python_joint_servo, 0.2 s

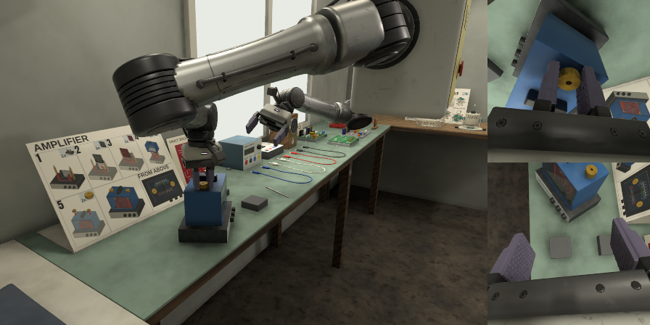R joints 34 39 -55 124 66 -53 143, 404 -30 993, 14 80 -58, 96 4 29, 94. L joints 66 54 -91 117 67 -78 29, 422 244 909, 0 0 -100, 59 80 0, 24. Torso joints 406. Base. Camera -113 850 1209, 53 -79 -29, -83 -56 0
right.servo_j([0.598, 0.681, -0.954, 2.168, 1.158, -0.925, 2.490])
right.gripper.move(0.094)
left.servo_j([1.145, 0.940, -1.593, 2.034, 1.175, -1.363, 0.502])
left.gripper.move(0.024)
torso.move(0.406)
base.move(0.000, 0.000, 0.000)

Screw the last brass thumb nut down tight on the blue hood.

right.servo_j([0.599, 0.682, -0.954, 2.168, 1.159, -0.925, 2.489])
left.servo_j([1.177, 0.937, -1.633, 2.033, 1.183, -1.343, 0.014])
left.gripper.move(0.000)
